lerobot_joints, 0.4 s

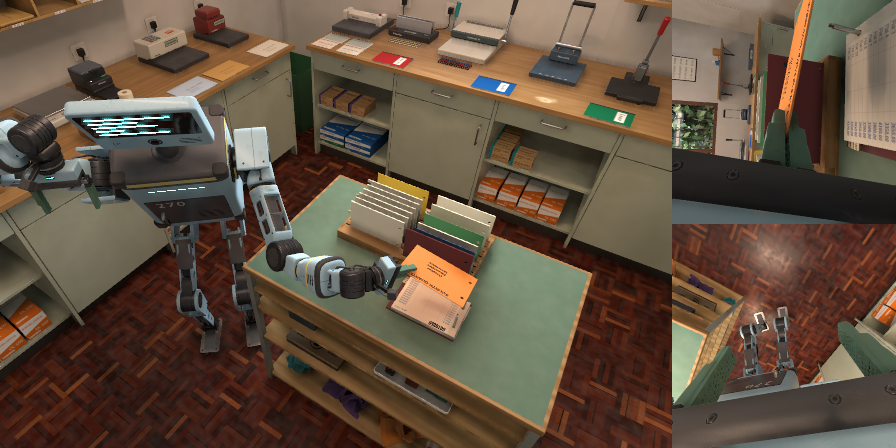R joints 164 40 -85 98 -49 115 -111, 382 -202 434, 0 0 -100, 0 -100 0, 110. L joints 82 8 35 69 -93 -78 -33, 510 681 175, -31 92 -24, 4 -24 -97, 1. Torso joints 371. Base. Camera 1313 334 1166, -72 11 -69, 15 99 0
{"right_j1.pos": 163.6, "right_j2.pos": 40.5, "right_j3.pos": -85.1, "right_j4.pos": 98.4, "right_j5.pos": -48.6, "right_j6.pos": 115.4, "right_j7.pos": -110.9, "right_grip.pos": 100, "left_j1.pos": 81.8, "left_j2.pos": 7.8, "left_j3.pos": 35.2, "left_j4.pos": 68.8, "left_j5.pos": -93.0, "left_j6.pos": -77.6, "left_j7.pos": -32.6, "left_grip.pos": 1, "t1.pos": 370.8, "forward.pos": 0.0, "left.pos": 0.0, "turn_left.pos": 0.0}

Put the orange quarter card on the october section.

{"right_j1.pos": 163.7, "right_j2.pos": 40.5, "right_j3.pos": -85.1, "right_j4.pos": 98.4, "right_j5.pos": -48.6, "right_j6.pos": 115.4, "right_j7.pos": -110.9, "right_grip.pos": 100, "left_j1.pos": 77.0, "left_j2.pos": 8.3, "left_j3.pos": 33.6, "left_j4.pos": 61.0, "left_j5.pos": -98.5, "left_j6.pos": -76.6, "left_j7.pos": -24.4, "left_grip.pos": 0, "t1.pos": 370.6, "forward.pos": 0.0, "left.pos": 0.0, "turn_left.pos": 0.0}
